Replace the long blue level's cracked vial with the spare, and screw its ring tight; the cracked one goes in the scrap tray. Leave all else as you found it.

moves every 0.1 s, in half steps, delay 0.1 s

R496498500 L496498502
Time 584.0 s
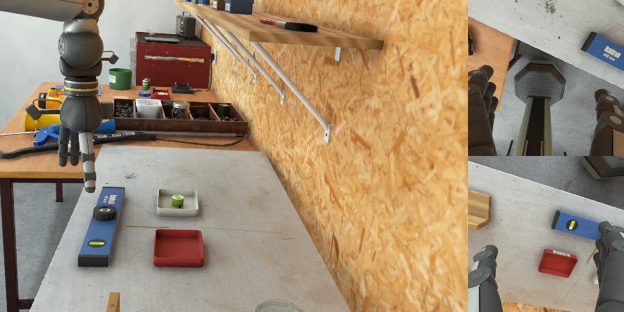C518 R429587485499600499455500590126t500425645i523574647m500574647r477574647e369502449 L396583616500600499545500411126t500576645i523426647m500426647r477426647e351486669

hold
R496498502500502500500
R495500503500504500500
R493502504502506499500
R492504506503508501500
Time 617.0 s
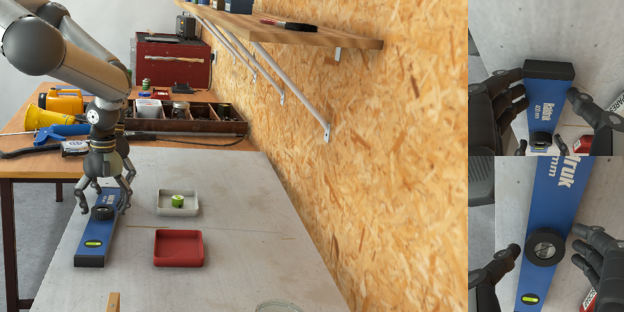C518 R425632543500600500592500538068t500457645i523541647m500542647r477542646e410529479 L422636585504595470599499510053t500536645i523465646m500466646r477470647e365531644

Rt500510500i500490500m500490500r500490500
Rt500510500i500490500m500489500r500490500
Rt500504500i500498500m500498500r500498500
Rt500507499i500499500m500499500r500499500
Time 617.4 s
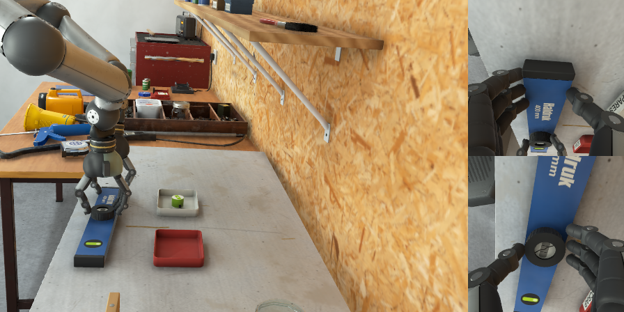C518 R425632543500600500592500538052t500464645i523533647m500533647r477533646e410529479 L422636585504595470599499510053t500536645i523465646m500466646r477470647e365531644

Rt500511498i500497499m500497499r500497499
Rt500512498m500496499
R498498501500476500500t500513497i500493499m500491498r500493499
R497498499499432498500m500489498 Lt500476494i500518495m500517495
R498498501499400498500t500512497m500488498r500494499 Lt500481496i500516496m500515496r500505499
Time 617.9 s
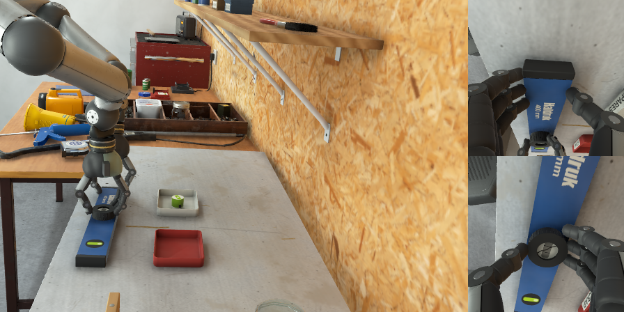C518 R425632543500600500590500544049t500468644i523528646m500535647r477530646e410529479 L422636585504595470599499511052t500536645i523465646m500466646r477471647e365531644

R500498500499390498500t500512498i500497500e510484506 Lt500485498i500514497m500513497r500503500
R503498501500386500500t500511498i500499500r500495500 Lt500489499i500511498m500510498r500501500
R504498503500386500500m500489499r500496500 Lt500494499i500508499m500507499r500498500
R504498504499390498500t500511498i500501500m500491499r500497500 Lt500496499i500506499m500505499r500497500
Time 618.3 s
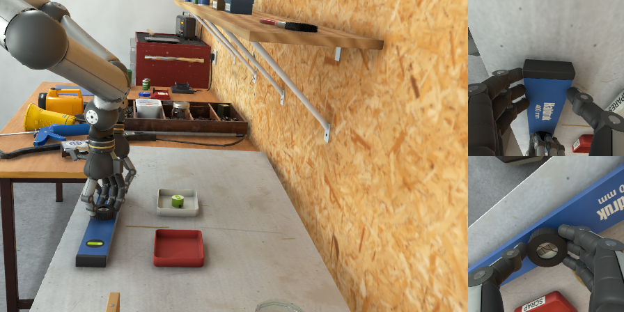C518 R425632542500600500532500595048t500468645i523524646m500534647r477528646e412526479 L422636585504595470599499511052t500536645i523465646m500466646r477471647e365531644

R504498504499390498500t500510498r500498500e512486510
R503498505500388500500i500502500m500492499 Lt500495500m500505500
R504498507502388499500t500509498r500499500 Li500505499r500502499
R502498508501386497500 Lt500494500i500506499
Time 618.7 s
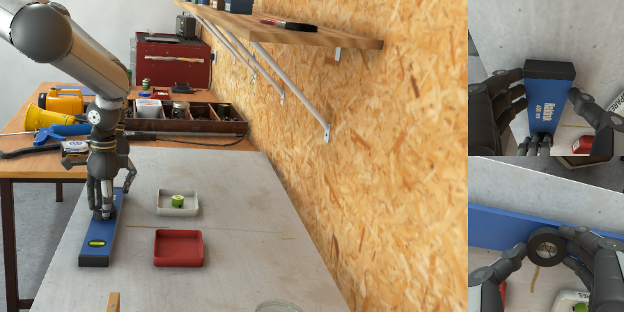C518 R426632542500600500452500588048t500467645i523525646m500533647r477528646e414523480 L422636586504596471599499511054t500538644i523465646m500466646r477469647e365531644

R500498509499388498500e514482515 Lt500492499r500503499
R501498511499386498500
R501498511500386500500t500511498i500499500r500498499 Lt500490499i500507499m500506499r500502500
R498498510502388499500
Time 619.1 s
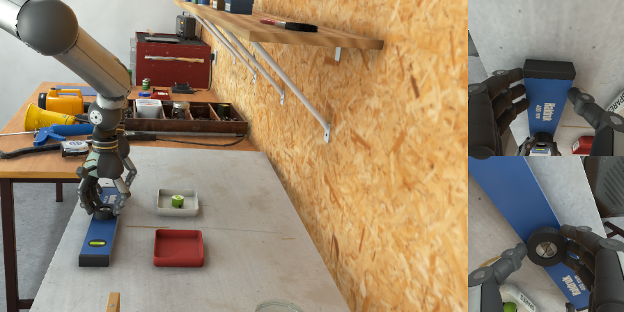C518 R427632542500600500403500523049t500467645i523526646m500533647r477528646e416520482 L422636586504596471599499511054t500538644i523464646m500466646r477471646e365531644

R498498510502388499500 Lt500489499i500508499m500508499r500503500
R496496511500388500500
R495498509499388498500e513482518 Lt500487498i500509498m500509498r500504499
R495498509502388499500t500508499e512480516
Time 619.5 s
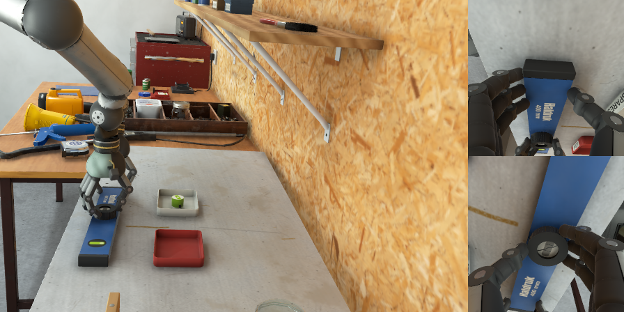C518 R427632543499600500418499443049t500469645i523526646m500535647r477529646e417518484 L422636586504596471599499511054t500537644i523465646m500466646r477471646e365531644

R495498507502388499500e510484515 Lt500486498i500510498r500505499
R496498504500386500500t500506499i500501500m500492499e510484515
R496498504500388500500t500505499 Lt500484498i500511499m500510499r500506499
R496498502499390498500
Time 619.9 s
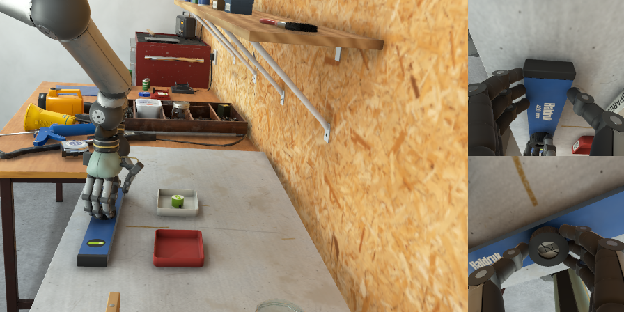C518 R427632544499600500488500401049t500469645i523526646m500535647r477529646e420513487 L422636586504596471599499511053t500537644i523465646m500466646r477471646e365531644

R498498501501388497500i500501500m500491499r500497500
R498494501500414500500t500505499m500490498
R497486499500458500500
R497486499
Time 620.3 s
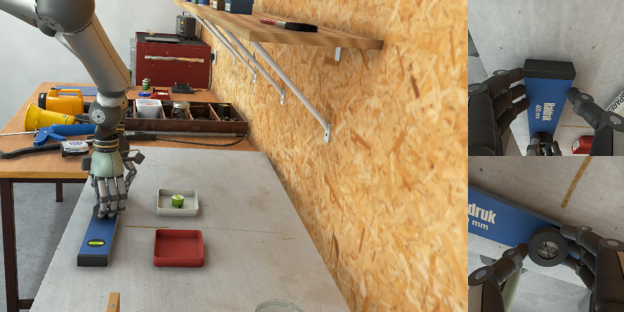C518 R427632544500600500560500420049t500468645i523527646m500535647r477529646e421510489 L422636586505596471599499511053t500537645i523465647m500466646r477471646e365531644

R497492499500500500500
Rt500507498
hold
Ri500499500
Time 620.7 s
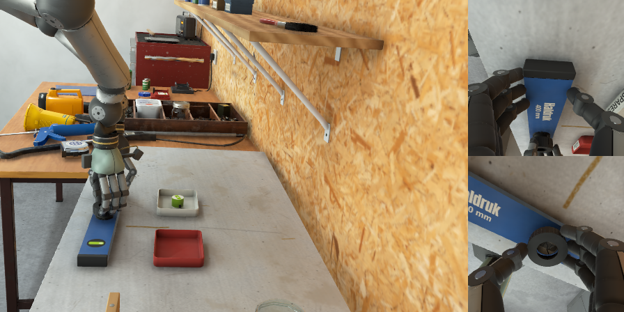C518 R427630544500600500564500423049t500468645i523527646m500534647r477528646e421509488 L422636586505596471599499511053t500537645i523465647m500466646r477471646e365531644

R501488502500512500500t500508498m500491499
R504468500500532500500
R526460503500548500500t500509498r500497499e502482499
R563468509500556500500
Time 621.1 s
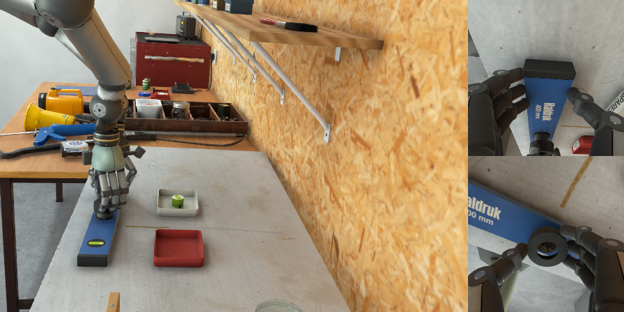C518 R427627544500600500554500416049t500468645i523526646m500534647r477529646e421508487 L422636586504596471599499511053t500537645i523465647m500466646r477471646e365531644

R594488514500560500500t500508499 Li500511498r500507498
R600512513500562500500
R579536510500562500500
R534562506500560500500
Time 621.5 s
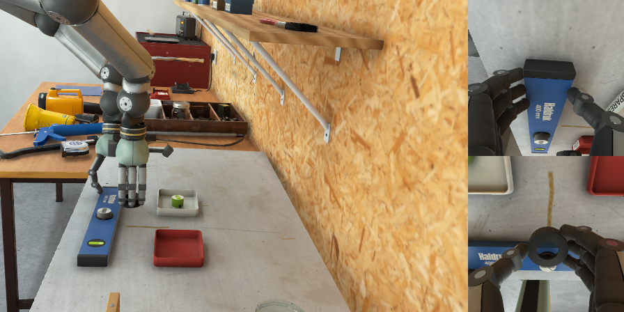C518 R445625546500600500513500401049t500468645i523526646m500534647r477529646e422508492 L422636586505596471599499511053t500537645i523465647m500466646r477471646e365530644

R505566502500558500500
R497552499500554500500 Lt500483497i500512498m500511498r500508498
R497532499501540497500
R496514500499518498500t500507499r500498500
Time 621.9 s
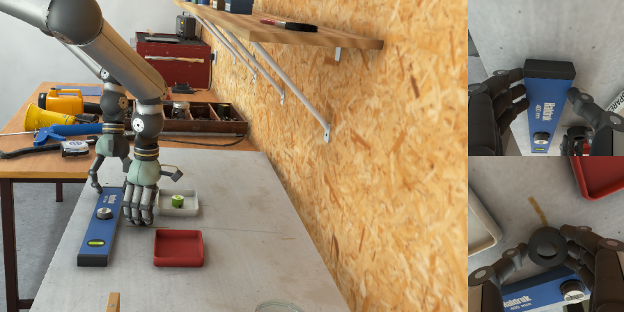C518 R450637546499600500470500405049t500468645i523526646m500534647r477529646e422518497 L422636586505596471599499511053t500537645i523465647m500466646r477471646e365530644

hold
Rm500491499
Ri500501500
R497498499500502500500t500503499m500496499r500499499
